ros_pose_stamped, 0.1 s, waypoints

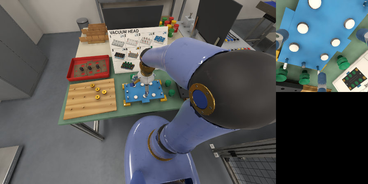R 389 43 107, 19 -1 -98, 98 0 19, 115, tips 0 -67 147, 60 35 147, -52 30 147. Base. Head -9 57. Camera 9 141 635, 53 -8 -84, -15 -99 0
pose: {position: {x: 0.3894, y: 0.0434, z: 0.1075}, orientation: {x: 0.706, y: 0.702, z: 0.064, w: 0.070}}
gripper: {position: 0.1149}
thumb: {thumb_x: 0.0000, thumb_y: -0.0674, thumb_z: 0.1466}
index: {index_x: 0.0599, index_y: 0.0346, index_z: 0.1466}
middle: {middle_x: -0.0518, middle_y: 0.0300, middle_z: 0.1466}
base: {forward: 0.0000, left: 0.0000, turn_left: 0.000}
head: {pan: -0.150, tilt: 1.001}

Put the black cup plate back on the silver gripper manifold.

pose: {position: {x: 0.3865, y: 0.0197, z: 0.1244}, orientation: {x: 0.704, y: 0.704, z: 0.064, w: 0.070}}
gripper: {position: 0.1146}
thumb: {thumb_x: 0.0000, thumb_y: -0.0673, thumb_z: 0.1466}
index: {index_x: 0.0598, index_y: 0.0345, index_z: 0.1466}
middle: {middle_x: -0.0515, middle_y: 0.0298, middle_z: 0.1467}
base: {forward: 0.0000, left: -0.0005, turn_left: 0.000}
head: {pan: -0.149, tilt: 0.999}
